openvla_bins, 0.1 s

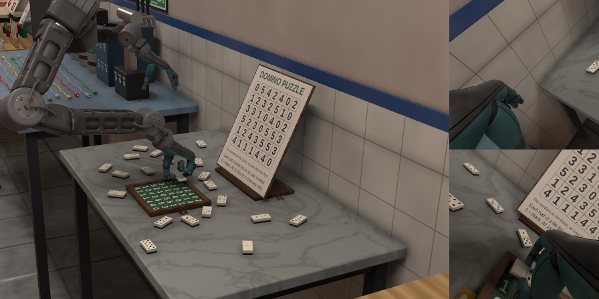R -135 90 1909, -3 95 31, 87 -13 47, 11, tips 18 29 106, 18 64 108, 6 45 63, -10 43 55. L -247 -238 2427, -2 94 34, -99 4 -15, 96, tips 15 12 123, 21 -106 124, 4 -106 125, -13 -107 122. Camera 755, 2 -94 -34

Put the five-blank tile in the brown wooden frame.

128 129 129 128 128 128 0 128 128 128 128 128 128 128 128 128 128 128 128 128 128 128 128 128 128 255 128 128 128 128 128 128 128 128 128 128 128 128
